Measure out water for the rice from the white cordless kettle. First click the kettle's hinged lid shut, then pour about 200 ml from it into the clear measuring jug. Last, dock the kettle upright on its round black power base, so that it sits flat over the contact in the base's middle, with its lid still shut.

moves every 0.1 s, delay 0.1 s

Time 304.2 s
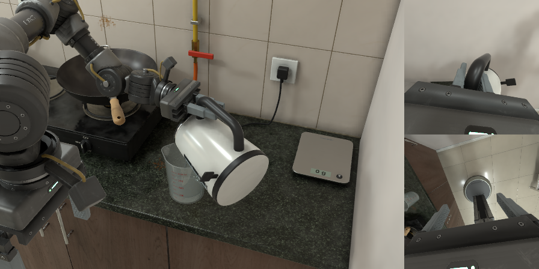C537 R456611335500600500467500405110e408514293 L512641457586499450450510414025e408600510

hold
hold
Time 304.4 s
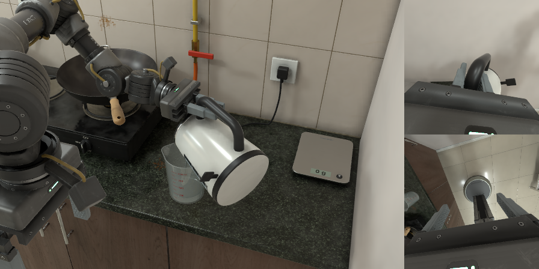C537 R456611335500600500467500405110e408514293 L512641457586499450450510414025e408600510

hold
hold
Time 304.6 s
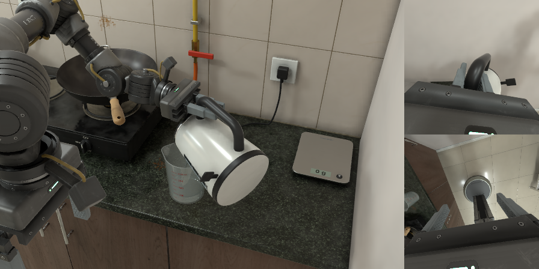C537 R456611335500600500467500405110e408514293 L512641457586499450450510414025e408600510

hold
hold
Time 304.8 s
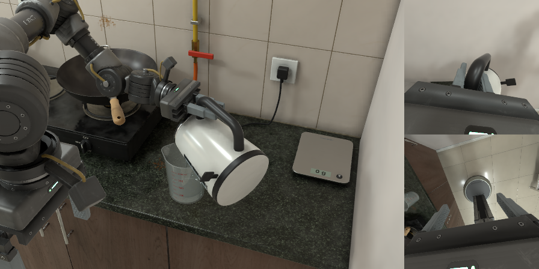C537 R456611335500600500467500405110e408514293 L512641457586499450450510414025e408600510

hold
hold
